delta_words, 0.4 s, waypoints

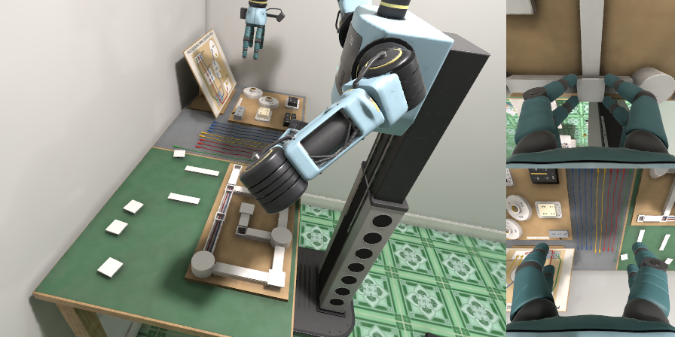R 32 297 1049, 0 100 0, -15 0 -99, 112, tips 19 -66 131, 19 66 131, -19 66 131, -19 -66 131. L 170 611 665, 0 100 0, 17 0 99, 35, tips 19 26 130, 19 -25 130, -19 -25 131, -19 26 131. Base. Camera 658, 6 62 79, 99 -10 0

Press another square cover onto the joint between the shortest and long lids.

R away 1 tipaway 0 L down 9 tipaway 0 close 15t500496499i500506499m500506498r500493498 B500500500
